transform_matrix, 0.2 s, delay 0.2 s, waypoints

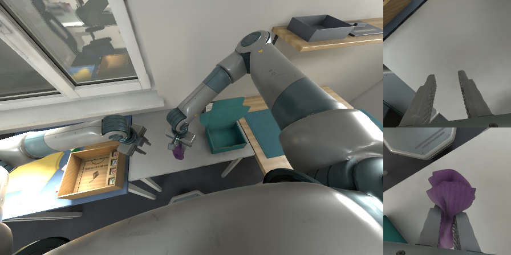R 417 -44 112, 1 1 -100, 67 75 1, 17. L 454 138 140, 14 -10 -98, 79 -58 17, 40. Base. Head -15 56. Camera 124 -16 748, 54 -15 -83, -26 -97 0
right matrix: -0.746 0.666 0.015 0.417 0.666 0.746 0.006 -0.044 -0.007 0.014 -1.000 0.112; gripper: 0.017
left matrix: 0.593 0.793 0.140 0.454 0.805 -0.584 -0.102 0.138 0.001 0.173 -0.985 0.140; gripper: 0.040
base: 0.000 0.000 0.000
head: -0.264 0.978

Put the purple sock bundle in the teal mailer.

right matrix: -0.326 0.942 0.081 0.429 0.945 0.327 0.013 -0.132 -0.015 0.081 -0.997 0.135; gripper: 0.009
left matrix: 0.617 0.775 0.138 0.455 0.787 -0.609 -0.098 0.135 0.008 0.169 -0.986 0.141
head: -0.270 0.972
